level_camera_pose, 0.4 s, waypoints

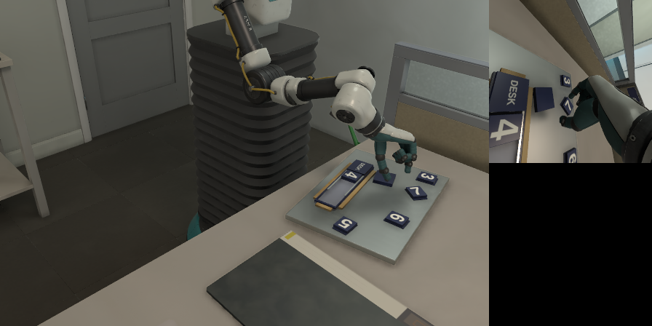R 371 606 964, 23 93 -28, 91 -10 40, 28, tips 15 17 125, 15 76 126, 7 44 74, -10 40 66, -22 39 59. Base. Camera 1419, 0 52 86, 100 0 0
R593651491523593472591490540028t500500500i500500500m500500500r500500500l500500500 B500500500

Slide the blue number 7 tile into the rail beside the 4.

R603653486508594468598498518028t501500500m500500499
